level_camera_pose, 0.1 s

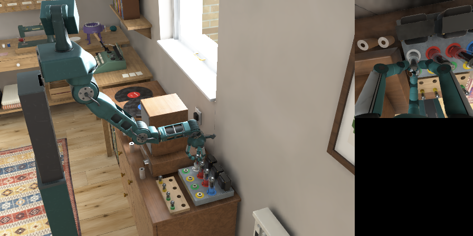R 77 1184 1537, 2 100 -1, -33 0 -94, 23, tips 0 -20 151, 17 10 152, -17 10 151. Base. Camera 1295, -1 52 85, 100 2 0
R519796634502600499467500406023t500500500i500500500m500500500 B500500500

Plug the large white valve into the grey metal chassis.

R519796634501600499467500406010t500503499i495497499m505497499
